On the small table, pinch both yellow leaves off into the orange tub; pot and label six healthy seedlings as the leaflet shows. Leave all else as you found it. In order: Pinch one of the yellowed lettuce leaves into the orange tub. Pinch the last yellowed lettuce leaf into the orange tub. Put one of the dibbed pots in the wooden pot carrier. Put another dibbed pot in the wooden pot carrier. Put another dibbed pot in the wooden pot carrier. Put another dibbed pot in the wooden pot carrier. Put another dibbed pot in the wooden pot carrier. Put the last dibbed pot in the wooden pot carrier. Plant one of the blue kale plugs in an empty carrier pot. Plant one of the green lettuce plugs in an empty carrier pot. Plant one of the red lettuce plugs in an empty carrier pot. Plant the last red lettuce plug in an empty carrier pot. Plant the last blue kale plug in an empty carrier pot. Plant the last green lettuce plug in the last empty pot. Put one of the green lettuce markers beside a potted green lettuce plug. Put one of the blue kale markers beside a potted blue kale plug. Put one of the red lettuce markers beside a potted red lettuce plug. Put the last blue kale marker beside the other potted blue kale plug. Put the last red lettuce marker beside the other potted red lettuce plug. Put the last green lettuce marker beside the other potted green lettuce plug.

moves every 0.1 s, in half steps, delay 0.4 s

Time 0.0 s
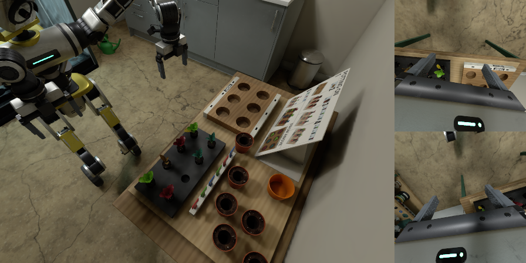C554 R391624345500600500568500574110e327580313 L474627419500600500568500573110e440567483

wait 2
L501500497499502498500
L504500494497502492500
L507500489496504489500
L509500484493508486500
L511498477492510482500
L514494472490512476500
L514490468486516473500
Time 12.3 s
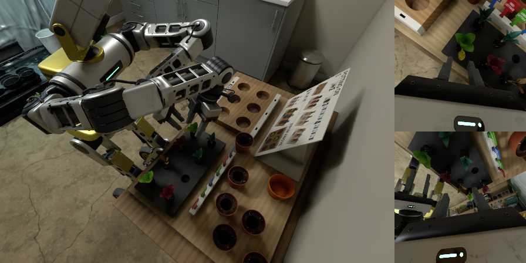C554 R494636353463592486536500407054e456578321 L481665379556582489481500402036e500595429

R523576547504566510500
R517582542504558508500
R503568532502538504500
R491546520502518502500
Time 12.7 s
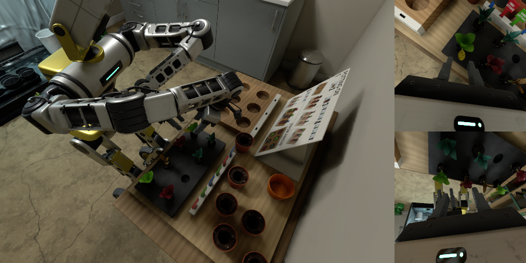C554 R498648364453588508484500401054e461590326 L481665379556582489481500402036e500595429

R492524510
hold
hold
hold
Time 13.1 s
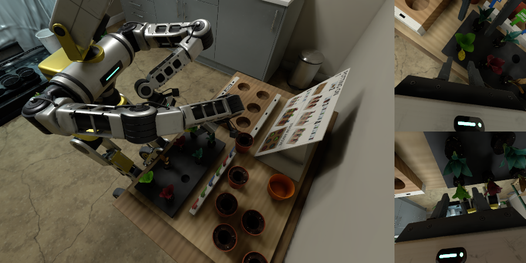C554 R499664372454585527450500414054e463599325 L481665379556582489481500402036e500595429

R494514502 L506510496500496500500
R488528506 L514520492500494500500e498506492
R484538510 L520530491500494500500
R482540512500500498500 L524534491500496500500
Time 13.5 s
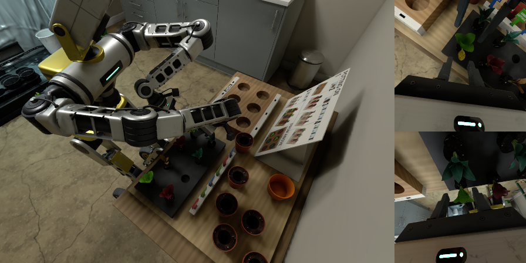C554 R499666373454585527449500414054e463600325 L481665379556582489481500402036e500595429

R482538512 L522534495
R484530508 L518526496
R490516506 L508514498
L502504500
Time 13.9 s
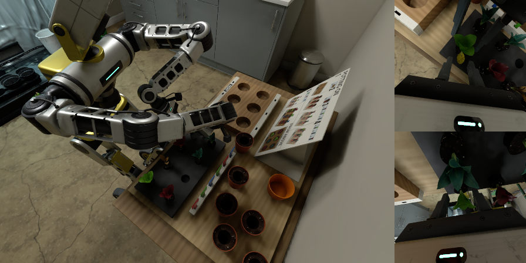C554 R495673375455585527449500414054e463602324 L485671377557582492485500401036e501597428

R500500500
R500500500500500500478
hold
hold
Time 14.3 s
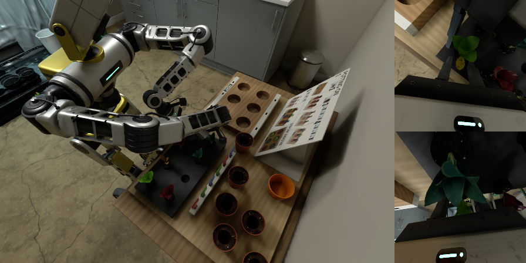C554 R493677376455585527449501414054e463604323 L487675376557582492485500401036e501600429

hold
L500500500500500500464
R500500500500500500497
hold
